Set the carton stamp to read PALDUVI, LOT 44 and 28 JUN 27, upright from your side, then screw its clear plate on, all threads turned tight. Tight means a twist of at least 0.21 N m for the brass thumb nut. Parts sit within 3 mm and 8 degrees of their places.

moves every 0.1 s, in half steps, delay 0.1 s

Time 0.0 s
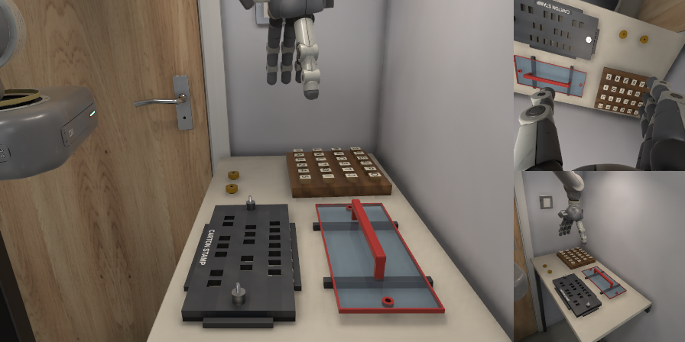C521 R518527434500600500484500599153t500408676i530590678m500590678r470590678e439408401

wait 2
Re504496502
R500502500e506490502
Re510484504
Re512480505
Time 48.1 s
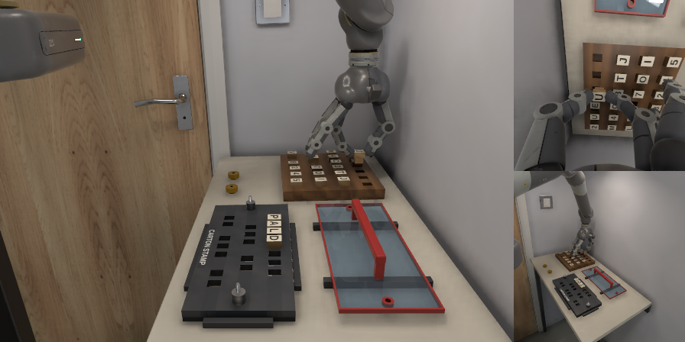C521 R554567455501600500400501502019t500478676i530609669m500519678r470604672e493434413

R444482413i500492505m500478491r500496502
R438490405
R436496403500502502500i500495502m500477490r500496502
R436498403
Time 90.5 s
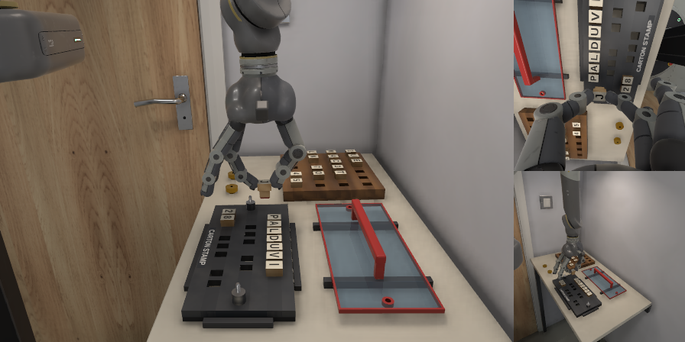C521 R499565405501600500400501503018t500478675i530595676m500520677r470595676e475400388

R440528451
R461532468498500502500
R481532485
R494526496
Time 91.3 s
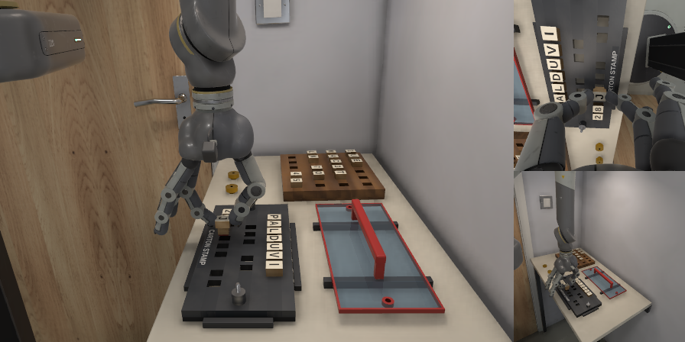C521 R484574393500600500400500504018t500478675i530595676m500520677r470595677e480406399

R502504500
R500506498
R500508498
R500508500
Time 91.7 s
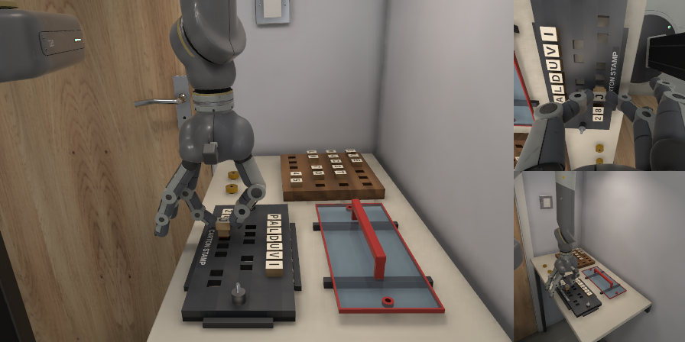C521 R484575392500600500400500504018t500478675i530595676m500520677r470595677e480407400

R500508500
R500508500
R500506500
hold
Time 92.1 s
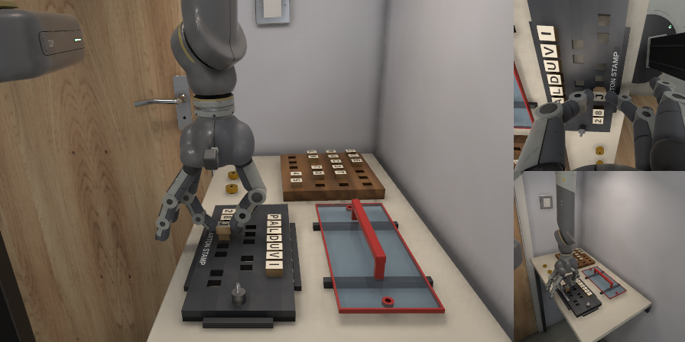C521 R484577393500600500400500504018t500478675i530595676m500520677r470595677e482409401

hold
hold
R500506500
R500512500t500510496m500483494
R500512500t500503499m500494498
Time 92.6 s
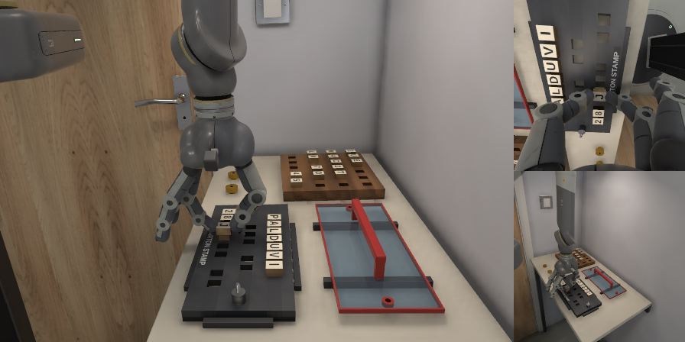C521 R484577393500600500400500504018t500478675i530595676m500520677r470595677e482410402

R498508500t500499500m500501500
R500504500t500498500m500502500
R500500500t500498500m500502500
R500490500
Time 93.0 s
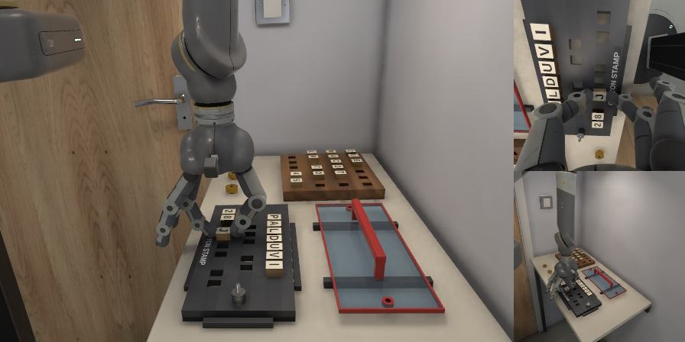C521 R484579393500600500400500504022t500477675i530595676m500522678r470595677e483412404

R502478502t500496500m500503500
R511468513t500494500i500515492m500505500r500514492
R523462527i500520489m500505500r500517491
R542462550t500496500i500523485r500519489
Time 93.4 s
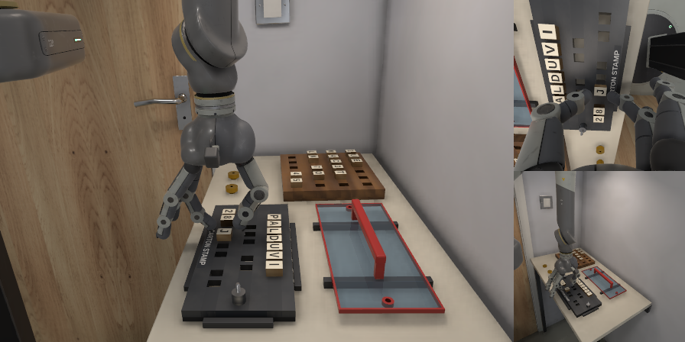C521 R485575394500600500400500504029t500473675i530597675m500525678r470597676e480407400

R559466569i500516489m500502500r500515489
R572474581i500511491r500512490e499496478
R578482590i500506495r500509492
R578490594i500502498r500508493
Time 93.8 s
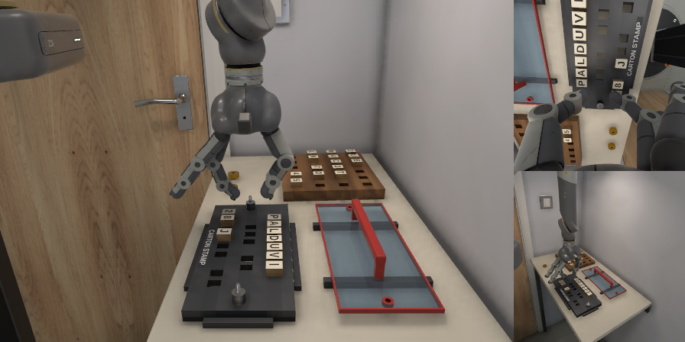C521 R497567408500600500400500504036t500470675i530622659m500528678r470616664e477403393

R578498594500498500500t500503500i500504497m500497500
R580500592i500503497m500495499
R580500592t500502501i500503497m500498501r500504496
R578500592t500503500i500500499m500494499r500503497
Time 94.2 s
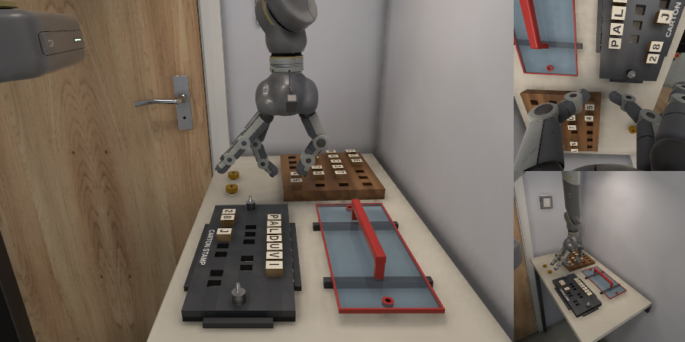C521 R517566431499600499400499503031t500472675i530623658m500525677r470621660e484412398

R578500592t500509498i500494505m500486496r500499500
R578500592502498498500t500503499i500501500m500496499r500504496
R578500592t500499501i500503498m500504502r500505496
R578500592t500496501r500505496
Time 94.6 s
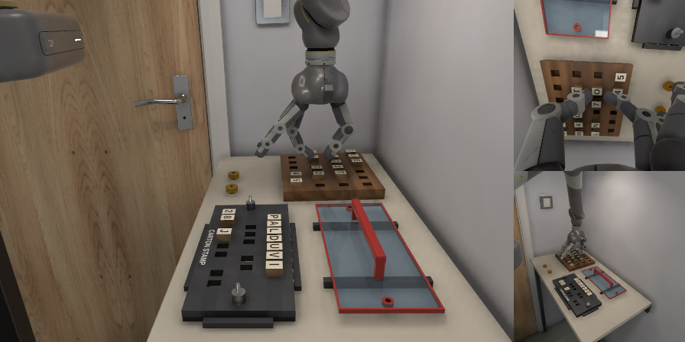C521 R533566449499600500400499503017t500477675i530621660m500517675r470617663e489421404

R578502590r500505496
R574508583r500504496
R567514575m500501500
R549520556r500503497
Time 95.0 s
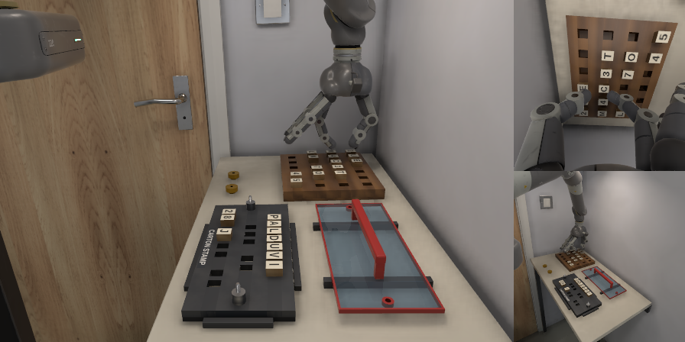C521 R549567469499600500400499502028t500473676i530625657m500524678r470622659e494437416

R532524536r500505496
R515522515
R506516502r500503497
hold
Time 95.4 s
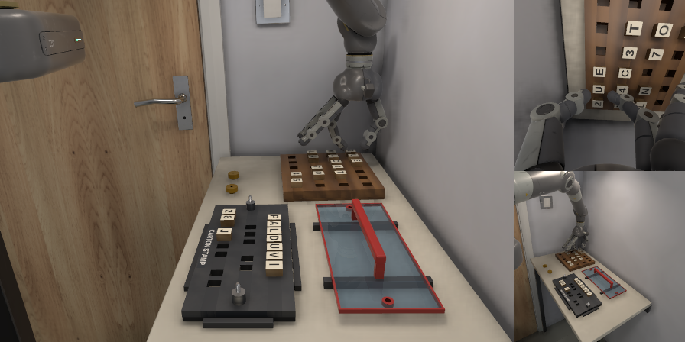C521 R557572478499600500400499502029t500473676i530625657m500525678r470624658e495450423

hold
hold
R500510500
R502520500500500498500
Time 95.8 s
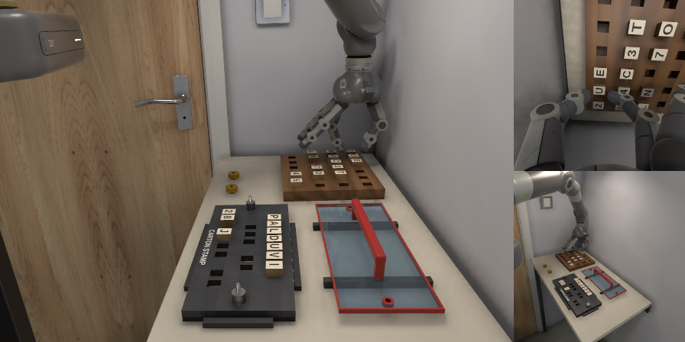C521 R557573478500600500400500502029t500473676i530625657m500525678r470625657e495451423

R500522500
R498518500
R500514498
R500508498t500504500m500495500
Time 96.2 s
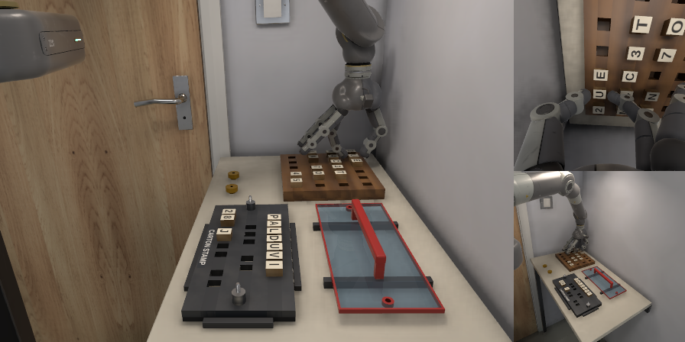C521 R557577478501600500400501502029t500473676i530625657m500525678r470625657e495453423

R500504500m500495500
Rt500504500m500495500
Rt500504500m500494500
Rt500502499m500495498
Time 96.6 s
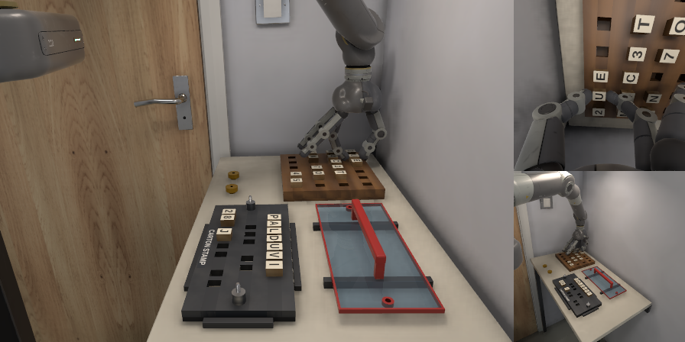C521 R557578478501600500400501502023t500476676i530625657m500521678r470625657e495454424

Rt500507497i500497503m500487495r500495505
Rt500513495i500493506m500479491r500493506
Rt500515494i500491508m500477490r500493506
Rt500514495i500492507r500492506
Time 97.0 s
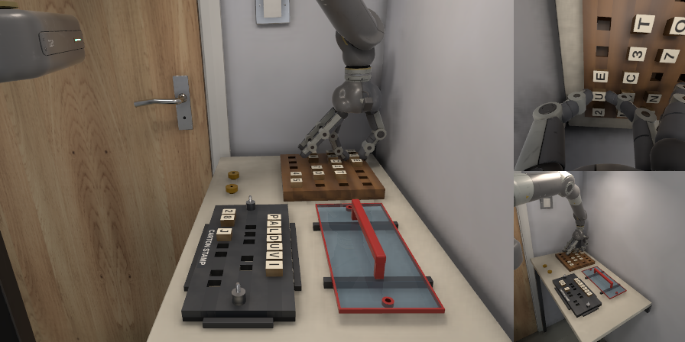C521 R557578478501600500400501502019t500477675i530622659m500519678r470621660e495454424

Ri500492506r500492506
Ri500492506r500492506
R500492500i500494504r500492505
R500484500r500492505
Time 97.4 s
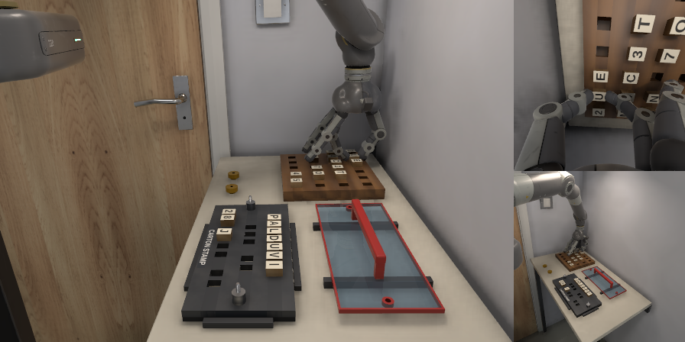C521 R557578478501600500400501502018t500478675i530610669m500519678r470613666e495454424

R500474500r500492505
R498464498i500497502r500492505
R489458485
R475458469
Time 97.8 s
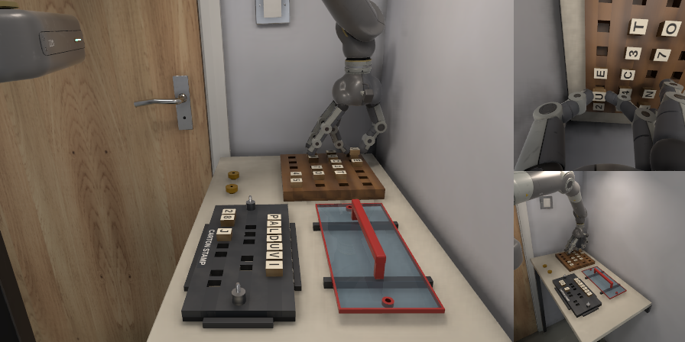C521 R557572478501600500400501502018t500478675i530607671m500519677r470603673e494447422

R456464446
R441472425
R430482411
R422490402
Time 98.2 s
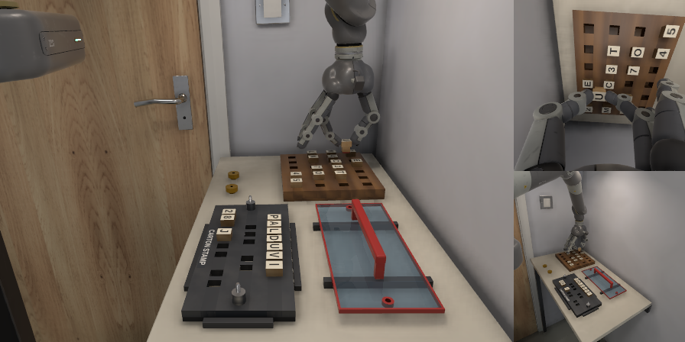C521 R548565467501600500400501502018t500478675i530605672m500519677r470600675e492433414

R420496400
R420498400
R420500400
R420502402
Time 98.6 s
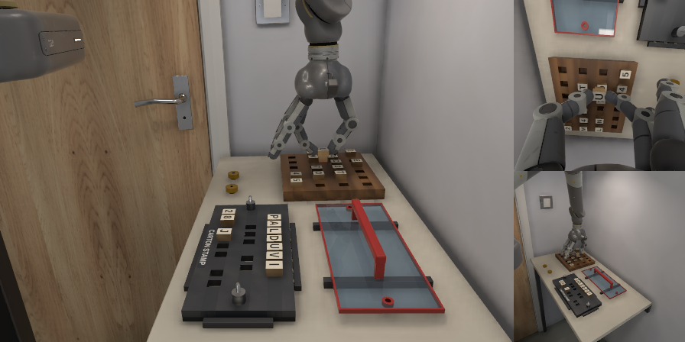C521 R531564445502600500400502502018t500478675i530605672m500519677r470600675e487416402

R420502402
R422500402498502502500
R420500400e471462471
R420500400e473466471
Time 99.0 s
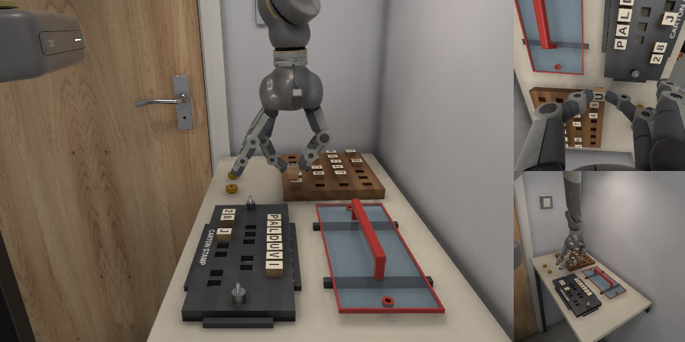C521 R513564423501600500400501503018t500478675i530605672m500519677r470600675e480406393

R422502402500500502500e475472473
R422508402e481480479
R426516409e492492492
R436522421498502502500e504504506
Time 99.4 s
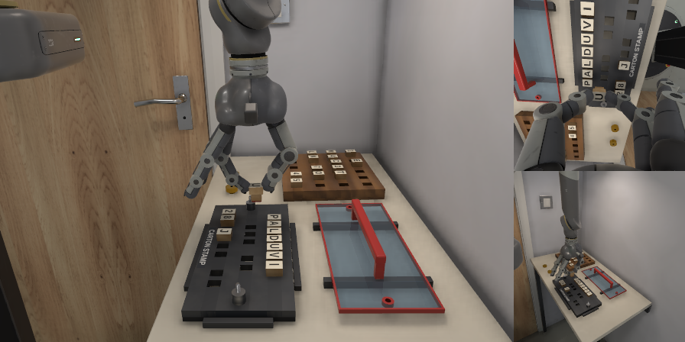C521 R493565398501600501400501503018t500478675i530605672m500519677r470600675e475399387

R453528442e517518521
R470530463
R487530481
R496526494
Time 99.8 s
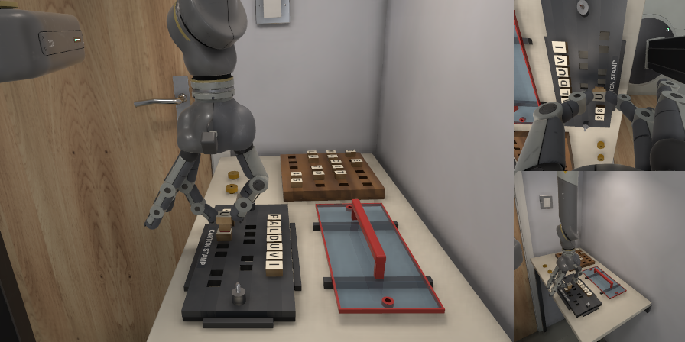C521 R484570387500600500400500504018t500478675i530605672m500519677r470600675e477403391

R500516500
R500504500500500500500
hold
hold
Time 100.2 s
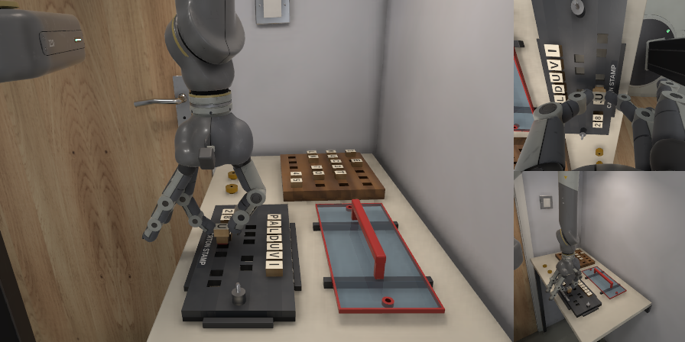C521 R484574387500600500400500504018t500478675i530605672m500519677r470600675e481406394

R500502500
R500506500
R500508500
R500508500
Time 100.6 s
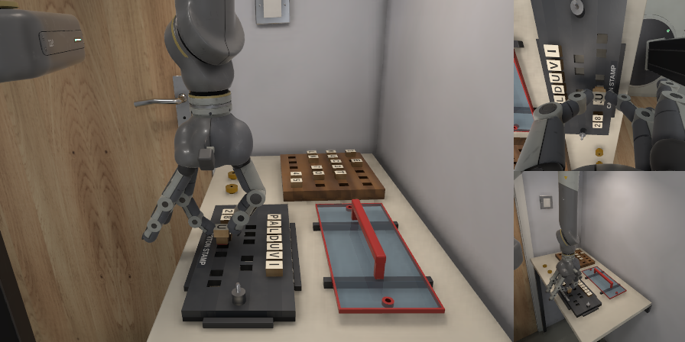C521 R484575386500600500400500504018t500478675i530605672m500519677r470600675e481407395

R500508500
R500508500
R500506500
hold
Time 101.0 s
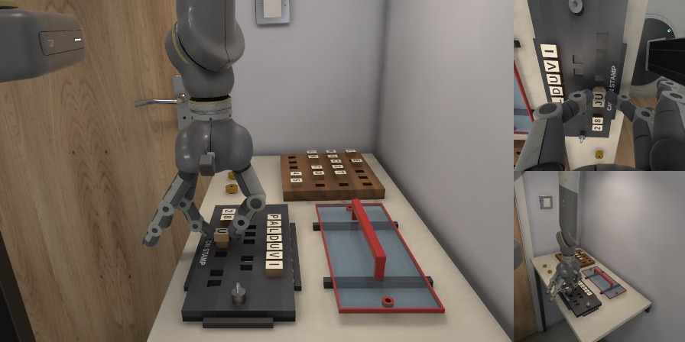C521 R484577387500600500400500504018t500478675i530605672m500519677r470600675e482409396

hold
hold
R500506500
R500512500t500511497i500501499m500483494
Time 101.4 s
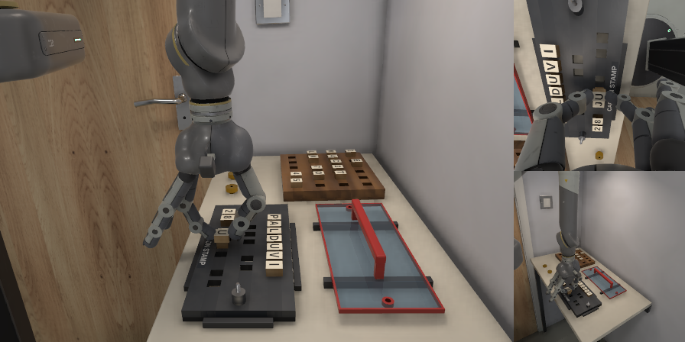C521 R484577387500600500400500504018t500478675i530605672m500519677r470600675e483409397

R500512500t500504499i500501500m500494498
R500508500t500499500m500501500
Rt500498500m500502500
Rt500497500i500499501m500502500
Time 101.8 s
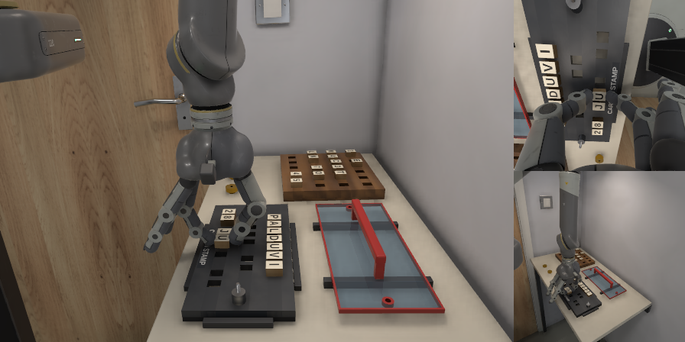C521 R484579387500600500400500504021t500477675i530606672m500521678r470600675e484412398

R500490500
R500478502t500497500m500502500
R507468516t500495500i500508495m500506500r500512493
R518464535i500507495m500506500r500515491
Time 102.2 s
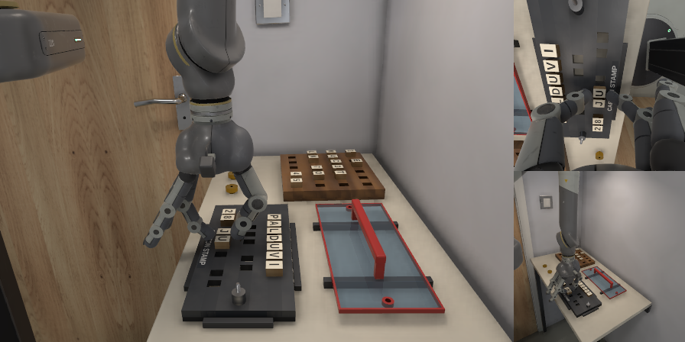C521 R484576387500600500400500504026t500474676i530605672m500523678r470600674e483409397

R533462560t500496500i500514490m500505500r500513491
R544466584i500510492r500508494
R553474601i500509493r500505496
R559482611500498500500r500507494
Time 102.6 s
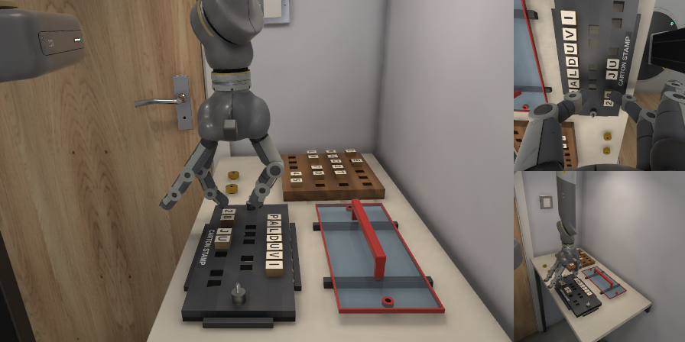C521 R492568402500600500400500504036t500469676i530615666m500529678r470612667e477402394

R559490613i500506496r500506495
R559496613t500504500i500509492m500496500r500510491
R559500613t500503499i500507494m500494498r500510492
R559502613502498500500t500502500i500506495m500497500r500509492e522536543
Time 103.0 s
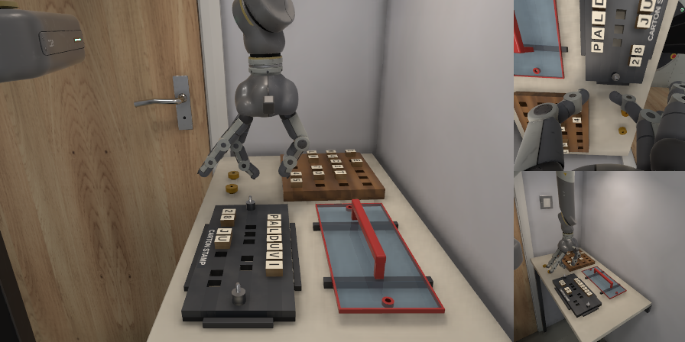C521 R505566427500600499400500503034t500470676i530621660m500527678r470616664e479405399

R561500613t500504499i500501499m500494498r500506495
R559500613t500509498i500496503m500487496r500500499
R559500611t500501500i500500499m500498500r500504496
R559502611t500499501i500502498m500505502
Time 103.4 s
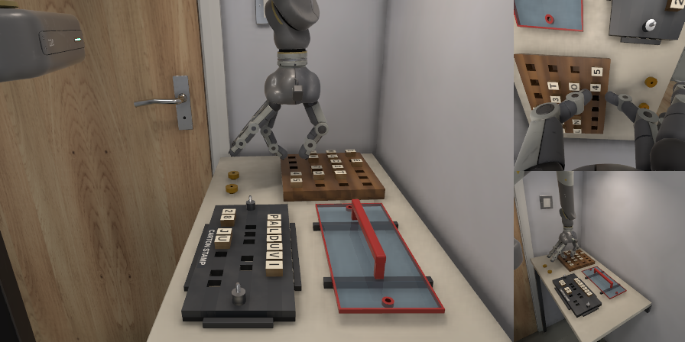C521 R519566453499600500400499502019t500476674i530622659m500517675r470621661e484414408

R555508605
R548516590
R537520566
R524524543
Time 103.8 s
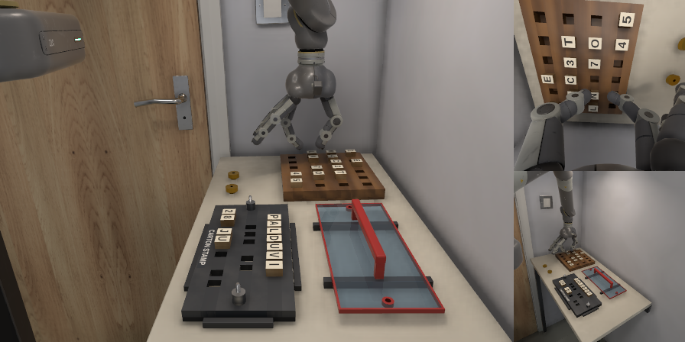C521 R530569475499600499400499503028t500474676i530625657m500525678r470624657e488427420

R511522521
R504516504
hold
hold
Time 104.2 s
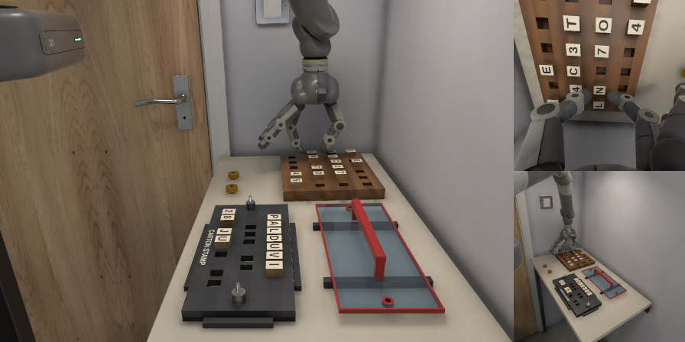C521 R532573479500600500400500502028t500474676i530625657m500525678r470624657e489434424

hold
hold
R500510500
R498520500
R498522500
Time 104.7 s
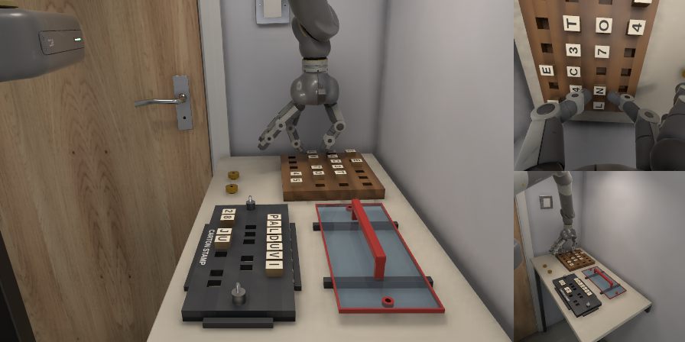C521 R532574479500600500400500502028t500474676i530625657m500525678r470624657e490435424

R500518500500500498500
R500512500
R500508498t500504500m500496500
R502506498m500495500
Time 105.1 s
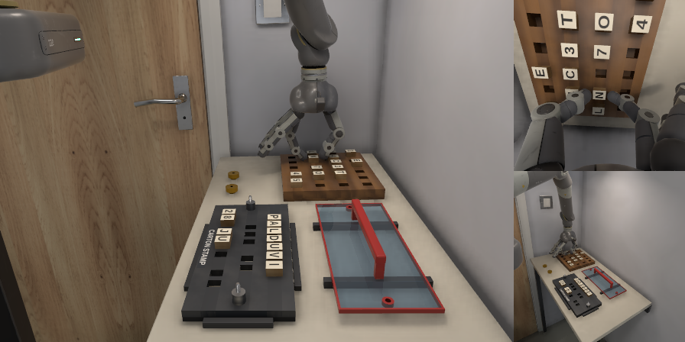C521 R532578479501600500400501502028t500474676i530625657m500525678r470624657e490437425

Rt500504500
Rt500504500m500499500
Rt500502499i500499501m500495498r500500501
Rt500507497i500495505m500487495r500495504
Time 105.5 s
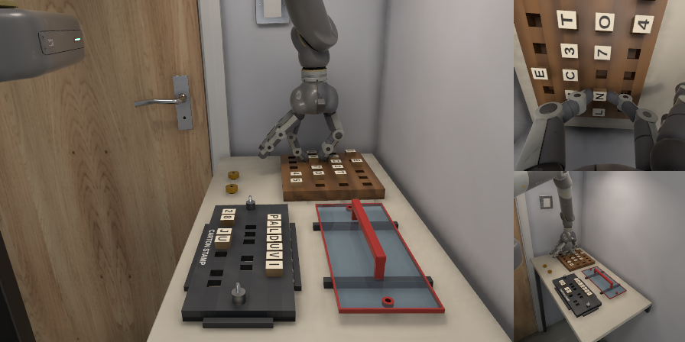C521 R533578478501600500400501502022t500478676i530625657m500522678r470624657e490437425

Rt500512495i500493506m500478491r500493506
R498500500t500514495i500493506m500478491r500493506
Ri500492506r500492506
Ri500492506r500492506
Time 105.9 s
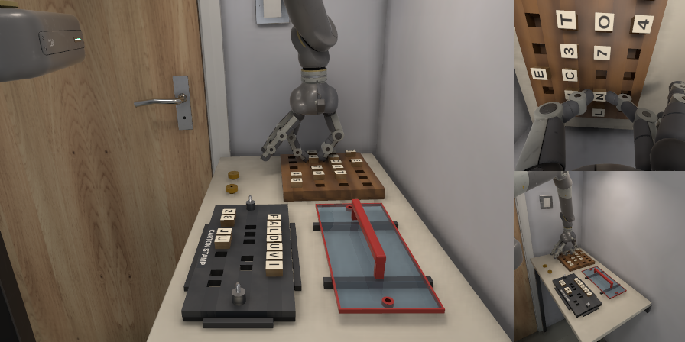C521 R532578478501600500400501502019t500478675i530618663m500520677r470618663e490437425

R500498500i500492506r500492506
R500492500i500492505r500492505
R500484500i500492505r500492505
R500472500i500493504r500492505
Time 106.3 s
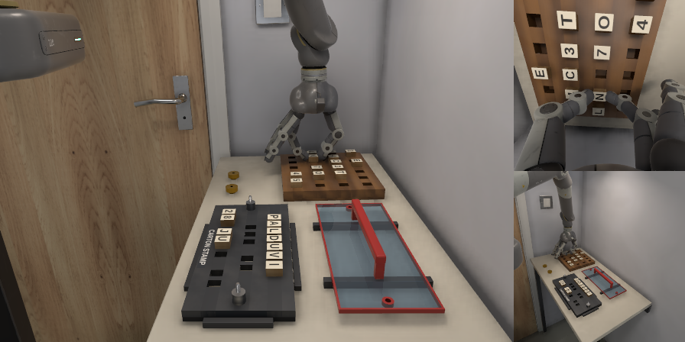C521 R532577478501600500400501502019t500479675i530608670m500520677r470608670e490437425

R498464498i500492504r500492505
R491460484
R482460463i500494503
R469464435i500494503
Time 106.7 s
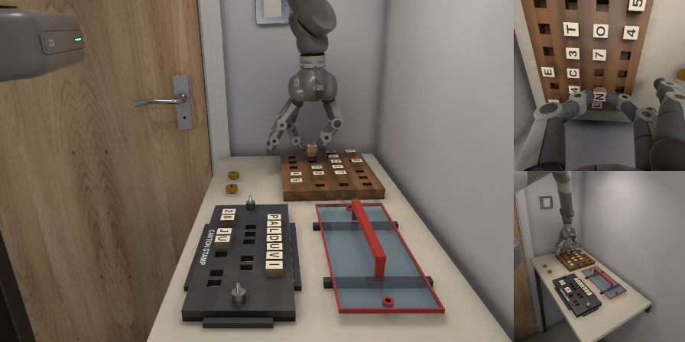C521 R531569476501600500400501502019t500479675i530600674m500520677r470600675e488431423

R456472408
R447482391
R441490383
R439496379
